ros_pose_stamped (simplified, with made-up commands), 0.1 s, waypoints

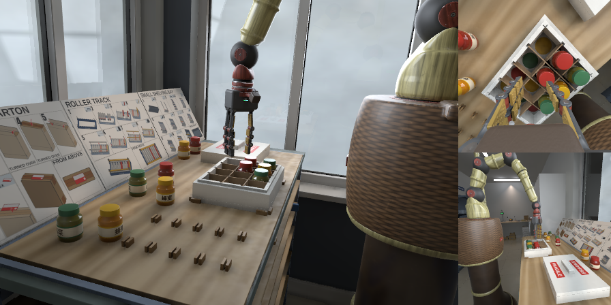R 517 66 148, 0 0 -100, -58 -81 1, 52. Base. Camera 102 972 395, 43 -87 -26, -89 -46 6
pose: {position: {x: 0.5171, y: 0.0658, z: 0.1480}, orientation: {x: 0.953, y: -0.304, z: -0.001, w: 0.002}}
gripper: {position: 0.0517}
base: {forward: 0.0000, left: 0.0000, turn_left: 0.000}

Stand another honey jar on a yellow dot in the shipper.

pose: {position: {x: 0.5864, y: 0.1875, z: 0.1503}, orientation: {x: 0.954, y: -0.299, z: -0.002, w: 0.001}}
gripper: {position: 0.0597}
base: {forward: 0.0000, left: -0.0003, turn_left: 0.000}
